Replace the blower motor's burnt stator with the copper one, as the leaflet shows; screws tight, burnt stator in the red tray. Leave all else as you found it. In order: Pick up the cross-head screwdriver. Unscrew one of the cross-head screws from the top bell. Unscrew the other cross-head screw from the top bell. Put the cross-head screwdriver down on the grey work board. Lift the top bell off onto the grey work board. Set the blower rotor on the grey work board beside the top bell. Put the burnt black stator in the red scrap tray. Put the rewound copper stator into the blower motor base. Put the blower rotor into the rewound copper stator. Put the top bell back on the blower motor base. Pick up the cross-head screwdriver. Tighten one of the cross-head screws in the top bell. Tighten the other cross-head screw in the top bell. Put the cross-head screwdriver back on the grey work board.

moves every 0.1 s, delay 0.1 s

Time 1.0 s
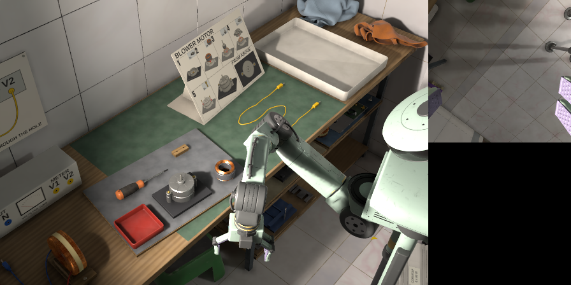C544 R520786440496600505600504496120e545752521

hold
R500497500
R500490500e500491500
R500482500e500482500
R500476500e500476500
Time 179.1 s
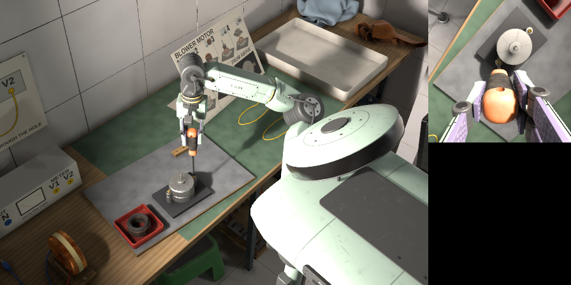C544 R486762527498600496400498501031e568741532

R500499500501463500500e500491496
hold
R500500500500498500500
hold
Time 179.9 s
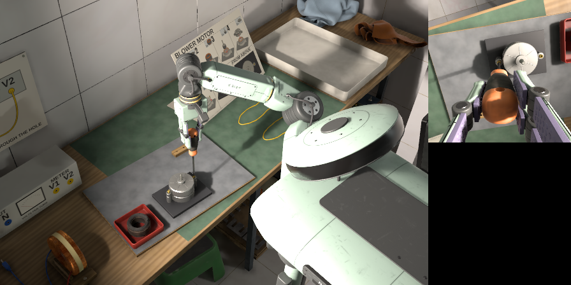C544 R486763527501600496414499449031e567740531

R500503500500546500500e515480486
R501503500500558500500e516480485
R500503500500561500500e510490491
R500503500500562500500e506499497
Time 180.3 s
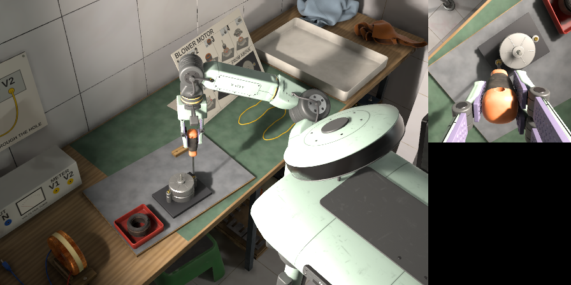C544 R486763527498600496400498500031e572734527

R500503500500562500500e504502500
R500503500500561500500e503501500
R500503500500562500500e501501501
R500503500500561500500e500501501
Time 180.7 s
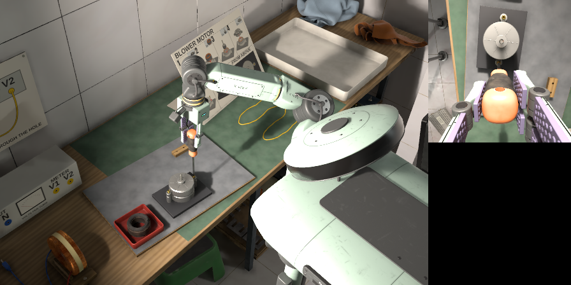C544 R486763527495600499437498577031e573733526

R500503500500562500500e499498499
R500503501500560499500e498497498
R500503501500561499500e496499500
R500503500500561500500e495502503
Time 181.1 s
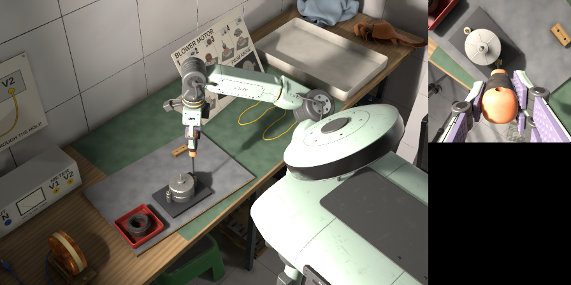C544 R486763527496600503518498598031e573733526

R500503500500563500500e495498500
R500503500500561499500e496495498
R500503501499561499500e495497499
R500503501499561500500e494501502
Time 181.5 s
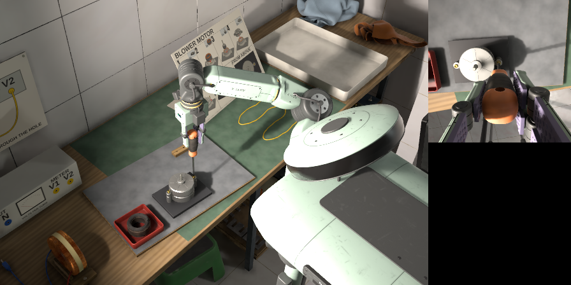C544 R486763527499600505587499549031e572732526

R500503501500561500500e495500501
R500503500500562500500e495497500
R500503500500562500500e496499500
R500503500500561500500e499493496
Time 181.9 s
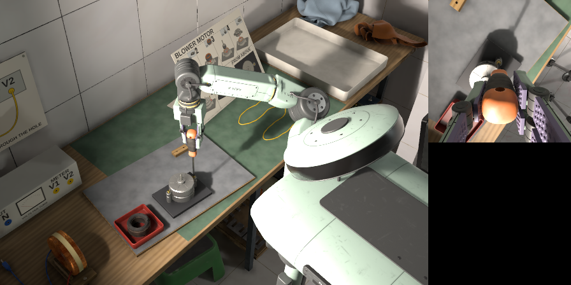C544 R486763527503600504594499465031e570731526

R500502501499557500500
R500500501499537500500e502488491
R500498500500512500500
R499497499500479500500
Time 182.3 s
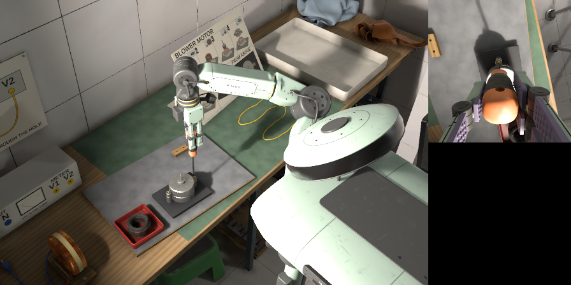C544 R486763527504600500546498411031e570727523

R500498499500454500500
R500499500500443500500
R500500500500441499500
R500500499500439499500
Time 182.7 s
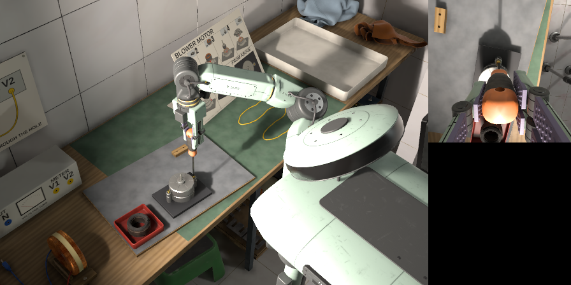C544 R486762527503600503584499445031e568733528

R500500499500440500500e498514508
R500500500500439500500e504505502
R501500500500440500500e507500499
R501500500500440500500e506502500
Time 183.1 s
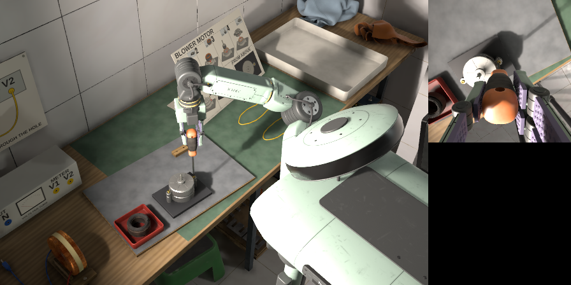C544 R485762527500600505596498530031e567740531

R500500500500440500500e506501499
R500500500500440500500e504502500
R500500500500439500500e502505502
R501500500500438500500e502504502
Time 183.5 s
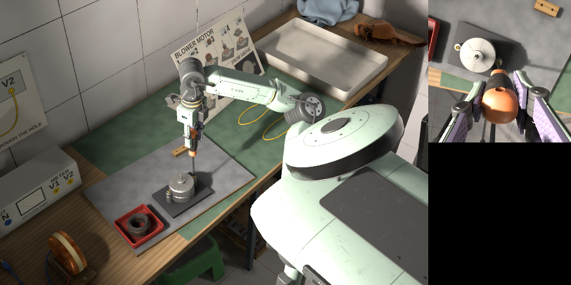C544 R486763526497600503540498592031e569740531

R501500500500439500500e503499499
R500499500500440500500e501499499
R500499500500439500500e497503502
R500500501500439500500e496502502
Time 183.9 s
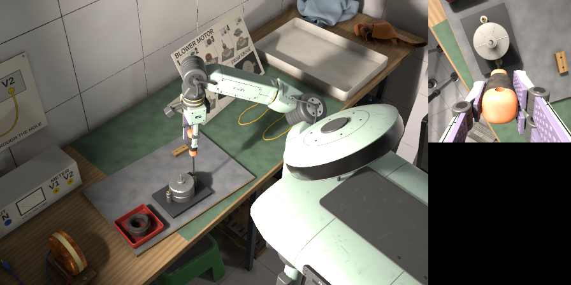C544 R486762527495600500455498589031e570741532

R500500501500439500500e498497499
R500500500500439500500e497497499
R500500500500440500500e494500501
R500500500500440500500e494499501
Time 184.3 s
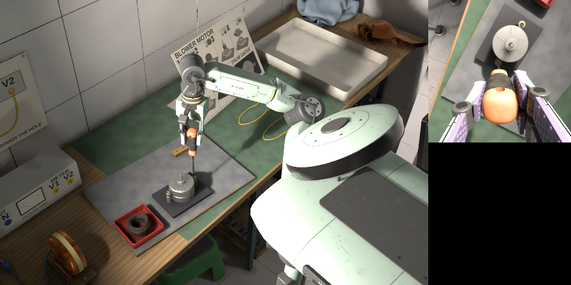C544 R486762527497600496403498522031e568741532

R499500500500443500500e497493497
R500499500501464500500e499492496
R500499500501486500500
R500500500
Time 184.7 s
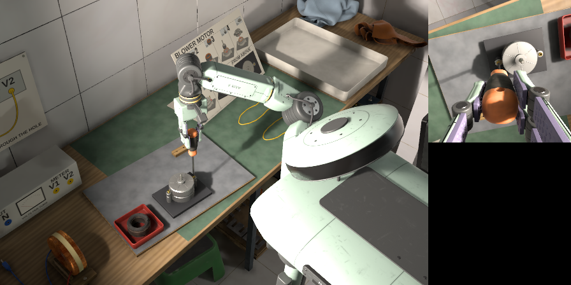C544 R486762527501600496413499451031e567740531

hold
hold
R500502500
R500505500500504500500
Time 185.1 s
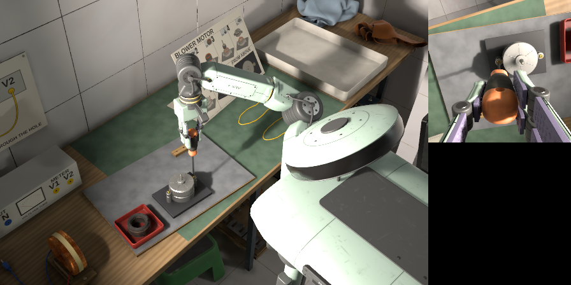C544 R486763527501600496414499449031e567740531

R500504500500524500500e509490493
R500503500500546500500e515479486
R500503500500559500500e515480485
R500503500500561500500e510491492
